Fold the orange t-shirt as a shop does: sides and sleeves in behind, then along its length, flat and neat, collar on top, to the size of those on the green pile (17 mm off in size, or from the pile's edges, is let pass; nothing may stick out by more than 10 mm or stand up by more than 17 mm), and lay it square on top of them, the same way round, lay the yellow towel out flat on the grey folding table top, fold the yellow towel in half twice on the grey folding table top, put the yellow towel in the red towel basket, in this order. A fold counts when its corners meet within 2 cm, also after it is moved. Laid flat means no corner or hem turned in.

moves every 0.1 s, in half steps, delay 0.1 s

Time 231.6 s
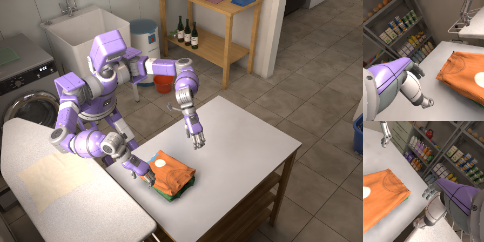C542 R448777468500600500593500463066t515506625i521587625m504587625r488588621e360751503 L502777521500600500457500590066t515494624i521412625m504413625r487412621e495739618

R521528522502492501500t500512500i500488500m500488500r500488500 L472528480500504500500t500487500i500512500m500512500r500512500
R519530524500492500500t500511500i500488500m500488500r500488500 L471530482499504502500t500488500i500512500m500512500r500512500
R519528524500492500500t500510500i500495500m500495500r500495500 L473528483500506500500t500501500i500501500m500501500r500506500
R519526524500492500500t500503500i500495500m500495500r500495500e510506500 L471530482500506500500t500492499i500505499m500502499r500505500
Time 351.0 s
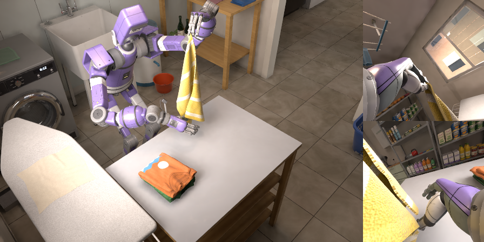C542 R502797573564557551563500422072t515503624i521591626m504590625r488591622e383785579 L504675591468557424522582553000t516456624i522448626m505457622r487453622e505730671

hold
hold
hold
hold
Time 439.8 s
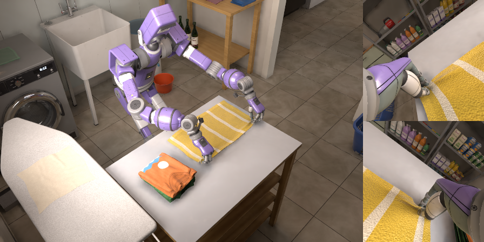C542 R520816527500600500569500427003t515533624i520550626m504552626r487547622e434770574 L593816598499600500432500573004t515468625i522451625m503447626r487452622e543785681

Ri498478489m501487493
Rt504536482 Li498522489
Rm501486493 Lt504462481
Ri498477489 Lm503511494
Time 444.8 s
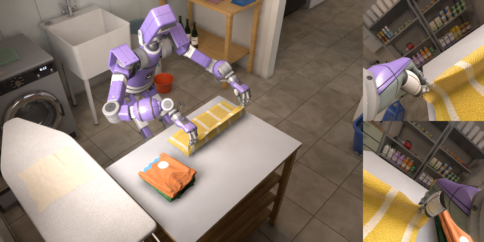C542 R504796542525593473564463432001t516537625i521553627m504554628r487547622e401771571 L577796614525593473436537568000t516464625i521450626m504450626r487453622e542797709

R470508527484500485500m502483491 L472506528484500485500
R470508527484500485500 L472506528483502486500
R472508528486500486500e459508513 L472506528485500487500
R476510527488500490500e467506512 L474512525489500488500
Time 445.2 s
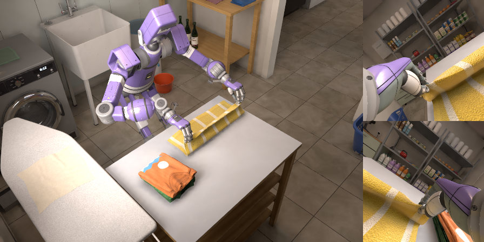C542 R498797548535586463559448437000t516538624i521554627m501552628r487547622e391775574 L571797620535586462441551563000t516463625i521449626m504450626r487453622e537802721

R478516521489500491500e471510513 L479516522490500490500
R480518518490500490500e474510513 L482518519490500490500
R482518519492500491500 L480518518492500491500
R480516518491500492500 L480516518491500492500
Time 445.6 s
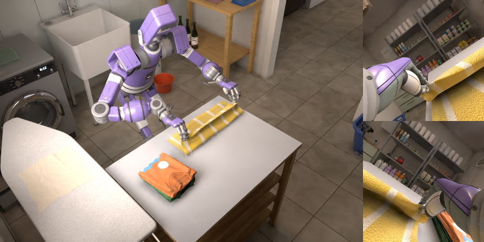C542 R494800552541580456555440442000t516538624i521554627m501552628r487547622e384777577 L567799624541580456445560558000t516463625i521449626m504450626r487453622e531807730

R480520518491500492500 L481518520491500492500
R480518518491500492500t504535482 L482518519492500491500
R480518518491500492500 L483518517492500491500
R488510511 L490510510
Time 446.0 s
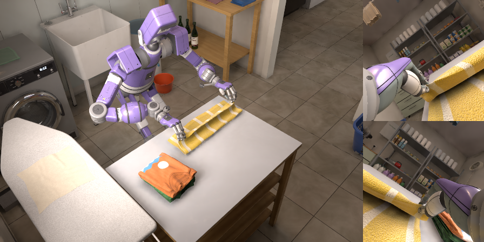C542 R489803556547573450550431447000t516538624i521555627m501552628r487547622e379779580 L562803628547573450450568553000t516463625i521449626m504450626r487453622e523811737

L496504505498500499500
hold
hold
hold
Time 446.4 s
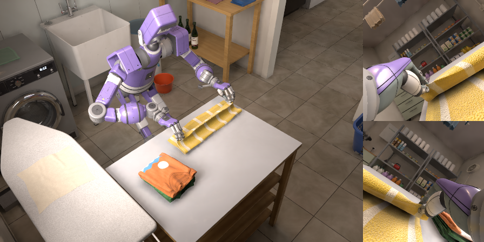C542 R488805558548571449549429449000t516538624i521555627m501552628r487547622e378780581 L561805630548571448452571552000t516463625i521449626m504450626r487453622e520812739

hold
hold
R501500498
R500502497
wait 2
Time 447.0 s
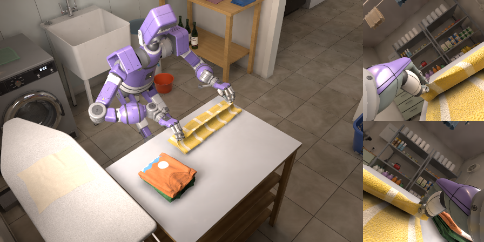C542 R488805557548571449549429449000t516538624i521555627m501552628r487547622e378780581 L561805630548571448452571552000t516463625i521449626m504450626r487453622e520812739

hold
R496504505498502499500 L495506503498500499500e494500508
R491510511497502497500 L490512510497500497500e485504516
R490512512498500496500 L488512511497500497500e479506516
R488512511497500495500 L488512511497500497500e475508515
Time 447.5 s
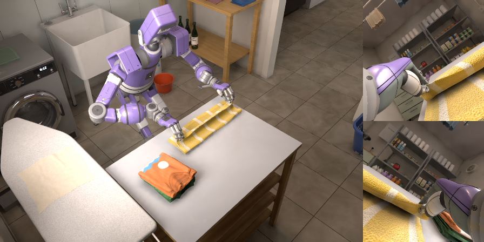C542 R487806559549570448548428449000t516539624i521555627m501552628r487547622e378781581 L560806631549570448452572551000t516463625i521449626m504450626r487453622e518812741

R490514512495500496500 L488512511495500496500e473508514
R491514511 L488514511
R492516509498500499500 L490516510498500499500
R494516508 L494516508
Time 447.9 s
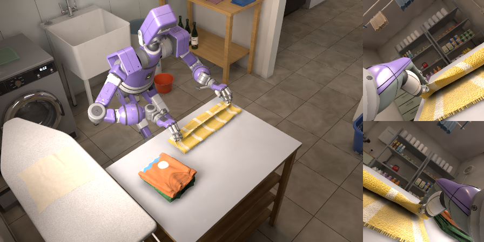C542 R485809561551567446546426451000t516539624i521555627m501552628r487547622e376782583 L557809633550568446454574549000t516463625i521449626m504450626r487453622e513814744

R495518506 L495518506
R495518503 L495518506
R496512502
R499504502 L499504502
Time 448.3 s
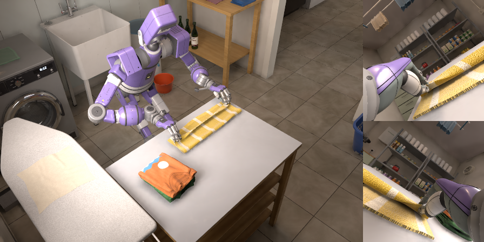C542 R484812562551567446546426451000t516539624i521555627m501552628r487547622e375783584 L556812634550567446454574549000t516463625i521449626m504450626r487453622e509815746

hold
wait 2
R500498500t503531485i498476490m504488493r500502500 L500498500t503467484i497520490m500508494r500498500
R500496500t501513494i499492496m503499497r499511501 L500496500t501485494i499504498m500497498r500489501
R500494500t499492500i500510500m503514498r499520500 L500496500t499507499i499487500m500486500r499480500
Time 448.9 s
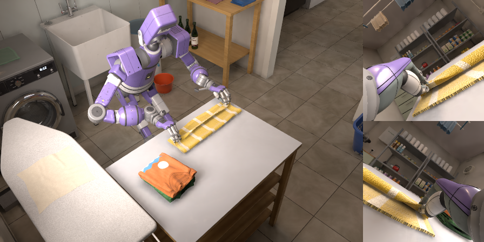C542 R483813563551567446546426451000t516538624i521554627m502553628r487549622e375784584 L556812635550567446454574549000t516463625i522448626m503450625r487451622e508815746

Rt499484500i500512499m502517498r500520500 L500496500t499515500i499482500m501481501r500480500
R500496500t499483500i500518497m502517498r501513499 L500494500t499517500i499482499m501484500r501487499
R500496500t500489500i500513498m501508499 Lt500510501i500489499m500491500
R500496500t500497500i500506500m500502500 L500496500t500503500i500497499m500497500
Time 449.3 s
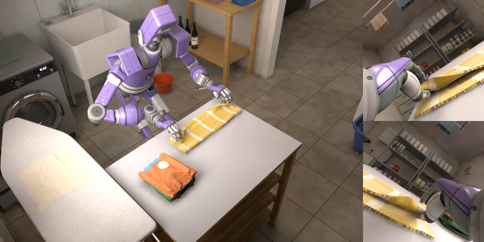C542 R483811563551567446546426451032t515523624i521569625m504571625r487570622e375783584 L556811635550567446454574549032t515477624i521429626m504430625r487430622e509814746

R500496500i500500501r500501500 L500496500
Rt500501500 Li500501500
Rm500499500
Lm500501500
hold
Lt500497500i500501500r500504500
Lt500493499i500503500m500502500r500505500
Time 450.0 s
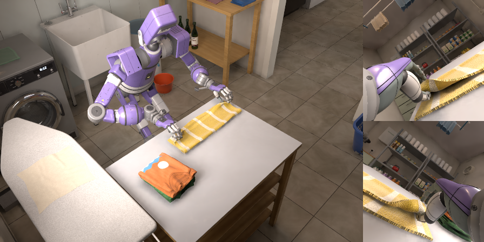C542 R483811563551567446546426451034t515522624i521571626m504571625r487571621e375783584 L556811635550567446454574549034t515478624i521429625m504429625r488429621e509814746

hold
Lr500503500
Lt500499500i500501500m500501500
Lt500501501r500502500
hold
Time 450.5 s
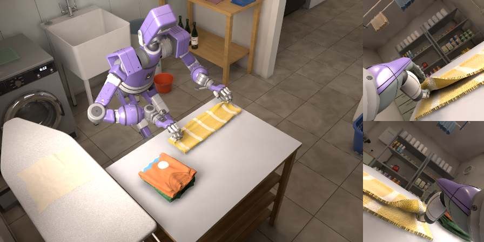C542 R483811563551567446546426451034t515522624i521571626m504571625r487571621e375783584 L556811635550567446454574549025t515472624i521432625m504431625r488435621e509814746

Lm500501500r500502500
hold
Rt500496500i500504500m500505500r500505500 Lt500501500
R501498498t500490500i500510500m500510500r500510500 L501498498t500506500i500495500m500495500r499494501
R503496497t500489500i500511500m500511500r500511500 L503496497t500513500i500488500m500488500r500488501
R503496497i500508500 L503494497t500515500i500486500m500486500r500483500
R503496497t500495500 L503494497t500511500m500490500r500489500
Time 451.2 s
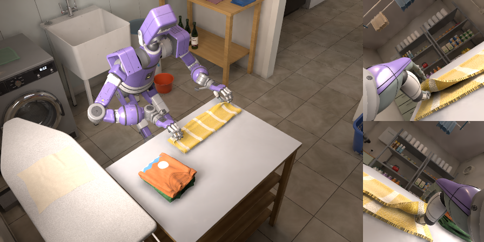C542 R484810562551567446546426451050t515514624i521580626m504580625r487580622e375783584 L556810634550567446454574549037t515479624i521426625m504427625r487431622e510814745

R503496497 L503494497r500491499
R503496497t500497500 L503496497
R503494497 L503496497
R503494497t500498500 L503496497
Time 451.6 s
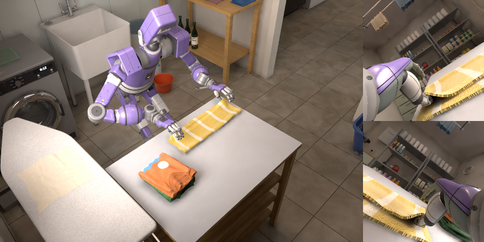C542 R484810562551567446546426451057t515511624i521583626m504583625r487583622e375783584 L556809634550567446454574549057t515489624i521417625m504417625r487418622e511814745

R503496497t500500501 L503496497
R503496497t500501500 L504496498
hold
hold
